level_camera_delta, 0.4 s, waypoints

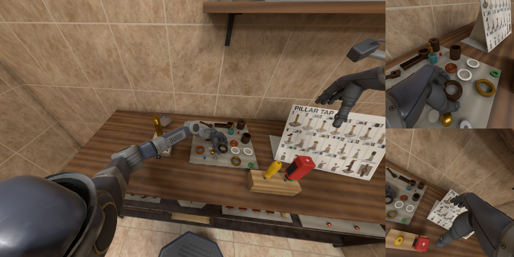R 402 228 310, 0 100 0, 31 0 95, 96, tips 15 -12 123, 21 106 124, 4 106 125, -13 107 122, -28 104 102. L 169 590 449, 43 82 -38, -66 0 -75, 41, tips 15 -8 124, 15 -85 125, 6 -43 74, -10 -40 66, -21 -39 59. Base. Head 18 44. Camera 615, 0 70 72, 100 0 0

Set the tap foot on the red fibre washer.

R500500500500500500500 L500500500500500500480t500491500i500510500m500500499r500500500l500500500 B500500500
